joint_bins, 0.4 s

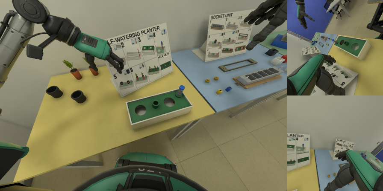R joints 64 71 -19 129 -116 91 -118, 476 -269 354, 29 18 -94, 93 -27 24, 96, tips 15 -12 123, 21 106 124, 4 106 125, -13 107 122, -28 104 102. L joints 52 58 -24 119 95 -85 -44, 447 186 215, 24 2 -97, -5 100 1, 88, tips 15 5 124, 23 -99 125, 6 -98 125, -10 -40 66, -22 -39 60. Torso joints 228. Base. Head 5 46. Camera 140 7 469, 59 6 -81, 9 -100 -1

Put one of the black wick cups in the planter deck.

128 128 128 128 128 128 128 255 128 128 128 128 128 128 128 128 128 128 128 128 128 128 128 63 190 184 120 164 158 93 233 128 128 128 128 128 128 128 128 128 128 128 128 128 128 128 128 128 128 128 128 128
